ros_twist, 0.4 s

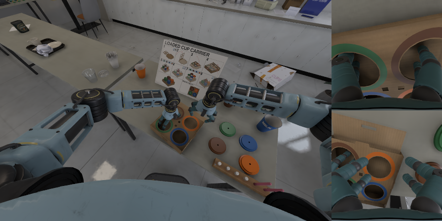R 458 -146 108, 12 3 -99, -37 -93 -7, 64, tips 19 -40 124, 19 40 124, -19 40 124, -19 -40 123. L 456 15 19, 0 0 -100, 70 -71 0, 112, tips 18 66 131, 19 -66 131, -19 -66 131, -19 66 131. Base. Head 6 56. Camera 125 6 630, 55 6 -83, 10 -100 0

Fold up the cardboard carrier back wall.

right_twist: {linear: {x: 0.203, y: -0.010, z: -0.093}, angular: {x: -0.14, y: 0.14, z: -0.24}}
right_gripper: {position: 0.064}
right_thumb: {thumb_x: 0.000, thumb_y: 0.000, thumb_z: 0.000}
right_index: {index_x: 0.000, index_y: 0.000, index_z: 0.000}
right_middle: {middle_x: 0.000, middle_y: 0.000, middle_z: 0.000}
right_ring: {ring_x: 0.000, ring_y: 0.000, ring_z: 0.000}
left_twist: {linear: {x: 0.014, y: 0.012, z: -0.013}, angular: {x: 0.00, y: 0.00, z: 0.36}}
left_gripper: {position: 0.112}
left_thumb: {thumb_x: 0.000, thumb_y: 0.000, thumb_z: 0.000}
left_index: {index_x: 0.000, index_y: 0.000, index_z: 0.000}
left_middle: {middle_x: 0.000, middle_y: 0.000, middle_z: 0.000}
left_ring: {ring_x: 0.000, ring_y: 0.000, ring_z: 0.000}
cmd_vel: {linear: {x: 0.000, y: 0.000}, angular: {z: 0.000}}
head: {pan: 0.00, tilt: 0.00}
